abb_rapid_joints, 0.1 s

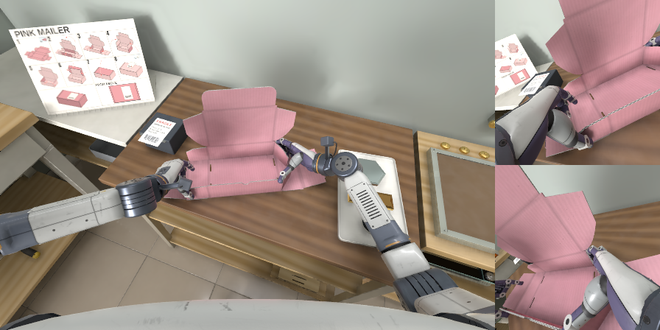R joints 15 21 -19 84 78 -48 19, 561 -79 57, -12 90 -42, 99 6 -15, 96, tips 15 -37 106, 21 130 107, 4 131 108, -12 131 104, -31 125 83. L joints 37 57 -75 117 4 -49 94, 494 172 47, 17 -30 -94, -98 -8 -15, 52, tips 15 -2 126, 16 -93 126, 6 -44 73, -10 -40 66, -21 -39 59. Torso joints 775. Base. Head 0 55. Camera 121 0 657, 58 0 -81, 0 -100 0
T_ROB_R: MoveAbsJ [14.7,21.3,-19.0,83.6,77.7,-48.1,19.4], vmax, fine, tool0;
T_ROB_R: g_MoveTo 96.0;
T_ROB_R: Set_thumb [15.0,-36.5,105.9];
T_ROB_R: Set_index [21.0,129.8,106.8];
T_ROB_R: Set_middle [3.9,130.5,108.0];
T_ROB_R: Set_ring [-12.5,131.2,104.2];
T_ROB_R: Set_little [-31.0,125.3,83.0];
T_ROB_L: MoveAbsJ [37.3,56.7,-75.3,116.9,4.3,-48.8,94.0], vmax, fine, tool0;
T_ROB_L: g_MoveTo 51.7;
T_ROB_L: Set_thumb [15.4,-1.8,125.6];
T_ROB_L: Set_index [15.6,-93.2,126.4];
T_ROB_L: Set_middle [6.0,-43.8,73.4];
T_ROB_L: Set_ring [-9.8,-39.8,65.6];
T_ROB_L: Set_little [-20.8,-39.4,59.0];
Set_torso [775.5];
Set_base [0.0,0.0,0.0];
Set_head [-0.1,54.5];

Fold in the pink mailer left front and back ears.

T_ROB_R: MoveAbsJ [14.5,21.0,-18.9,82.9,78.4,-47.7,17.4], vmax, fine, tool0;
T_ROB_R: Set_thumb [5.0,-32.6,107.9];
T_ROB_R: Set_index [21.0,128.7,107.8];
T_ROB_R: Set_middle [3.9,130.0,107.7];
T_ROB_R: Set_ring [-12.4,131.0,104.4];
T_ROB_R: Set_little [-31.0,125.4,82.9];
T_ROB_L: MoveAbsJ [40.3,54.9,-76.3,113.2,6.9,-47.2,92.6], vmax, fine, tool0;
T_ROB_L: g_MoveTo 38.6;
T_ROB_L: Set_thumb [14.4,-1.8,125.6];
T_ROB_L: Set_index [15.6,-91.2,126.4];
T_ROB_L: Set_middle [6.0,-43.8,74.4];
T_ROB_L: Set_ring [-9.8,-40.8,65.6];
T_ROB_L: Set_little [-20.8,-39.3,60.0];
Set_torso [774.5];
Set_base [-0.1,0.0,0.0];
